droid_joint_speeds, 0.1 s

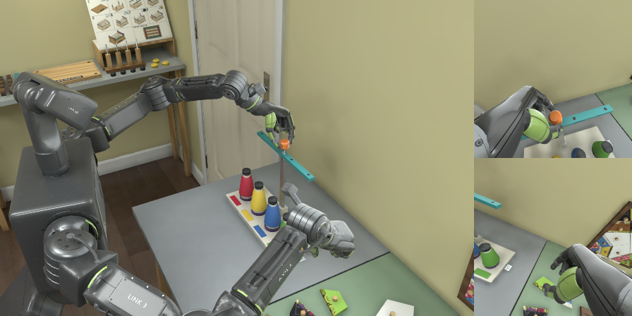R joints 79 51 -62 86 80 -68 30, 594 -238 194, -4 31 -95, 99 14 0, 19, tips 15 23 124, 15 70 125, 6 44 74, -10 40 66, -22 39 59. L joints 99 36 -79 85 71 -70 76, 625 118 280, 11 -44 -89, -96 -26 1, 14, tips 15 -26 125, 15 -68 125, 7 -44 68, -10 -42 61, -21 -40 55. Torso joints 359. Base. Camera 196 -945 978, 22 81 -55, 96 -28 -3

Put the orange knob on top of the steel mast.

[0.00, 0.00, 0.00, 0.01, -0.01, 0.00, 0.01, 0.80, 0.000, 0.000, 0.000, 0.000, 0.000, 0.000, 0.000, 0.000, 0.000, 0.000, 0.000, 0.000, 0.000, 0.000, 0.000, 0.00, 0.00, 0.00, 0.00, 0.00, 0.00, 0.00, 1.00, 0.000, 0.000, 0.000, 0.000, 0.000, 0.000, 0.000, 0.000, 0.000, 0.000, 0.000, 0.000, 0.000, 0.000, 0.000, 0.000, 0.000, 0.000, 0.00]
